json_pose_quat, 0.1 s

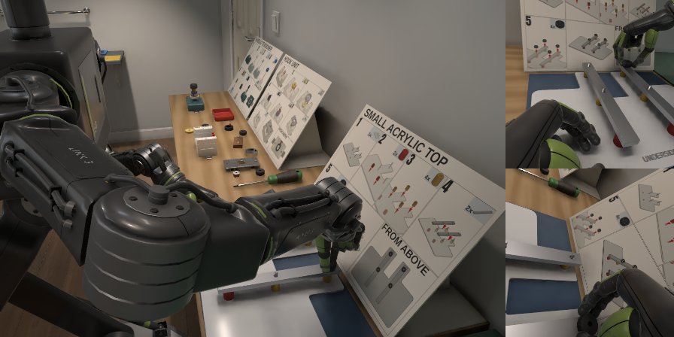R 495 -252 58, 1 1 -100, 59 80 1, 18, tips 13 31 124, 24 61 125, 6 67 126, -10 42 56, -22 41 51. L 288 -82 28, 1 -71 -70, -100 0 -1, 20, tips 15 -29 124, 24 -64 125, 7 -65 125, -10 -40 66, -21 -39 60. Base. Camera 232 -746 544, 21 86 -47, 97 -23 0
{"right": {"position": [0.495, -0.252, 0.058], "rotation": [0.004, 0.313, 0.950, 0.006], "gripper": 0.018, "thumb": [0.013, 0.031, 0.124], "index": [0.024, 0.061, 0.125], "middle": [0.006, 0.067, 0.126], "ring": [-0.010, 0.042, 0.056], "little": [-0.022, 0.041, 0.051]}, "left": {"position": [0.288, -0.082, 0.028], "rotation": [0.269, 0.652, -0.653, 0.275], "gripper": 0.020, "thumb": [0.015, -0.029, 0.124], "index": [0.024, -0.064, 0.125], "middle": [0.007, -0.065, 0.125], "ring": [-0.010, -0.040, 0.066], "little": [-0.021, -0.039, 0.060]}, "base": [0.000, 0.000, 0.000]}

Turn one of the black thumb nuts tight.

{"right": {"position": [0.499, -0.255, 0.060], "rotation": [0.009, 0.321, 0.947, 0.006], "gripper": 0.003, "thumb": [0.016, 0.038, 0.122], "index": [0.023, 0.057, 0.124], "middle": [0.006, 0.062, 0.124], "ring": [-0.011, 0.043, 0.056], "little": [-0.021, 0.041, 0.051]}, "left": {"position": [0.287, -0.081, 0.023], "rotation": [0.271, 0.655, -0.652, 0.268], "gripper": 0.022, "middle": [0.005, -0.068, 0.127]}}
